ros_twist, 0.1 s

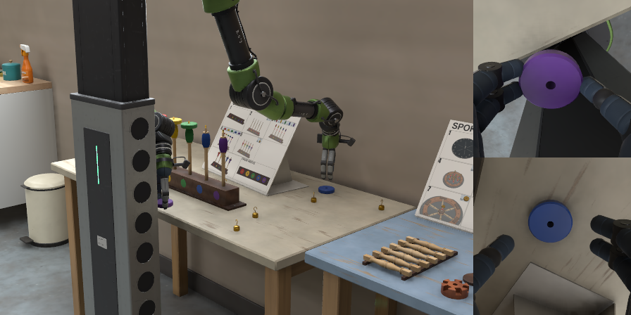R 595 -259 74, -2 0 -100, -89 -45 2, 70, tips 0 -44 145, 12 43 147, -12 43 146. L 44 -24 52, 1 1 -100, -58 -82 -2, 49, tips 0 33 145, 12 -33 146, -12 -33 146. Base. Camera -1258 -1571 740, 70 66 -26, 69 -73 0

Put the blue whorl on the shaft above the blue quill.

right_twist: {linear: {x: 0.010, y: -0.003, z: -0.015}, angular: {x: 0.00, y: 0.00, z: 0.00}}
right_gripper: {position: 0.070}
right_thumb: {thumb_x: 0.000, thumb_y: 0.000, thumb_z: 0.000}
right_index: {index_x: 0.000, index_y: 0.000, index_z: 0.000}
right_middle: {middle_x: 0.000, middle_y: 0.000, middle_z: 0.000}
left_twist: {linear: {x: 0.000, y: 0.000, z: 0.000}, angular: {x: 0.00, y: 0.00, z: 0.00}}
left_gripper: {position: 0.034}
left_thumb: {thumb_x: 0.000, thumb_y: 0.000, thumb_z: 0.000}
left_index: {index_x: 0.000, index_y: 0.000, index_z: 0.000}
left_middle: {middle_x: 0.000, middle_y: 0.000, middle_z: 0.000}
cmd_vel: {linear: {x: 0.000, y: 0.000}, angular: {z: 0.00}}
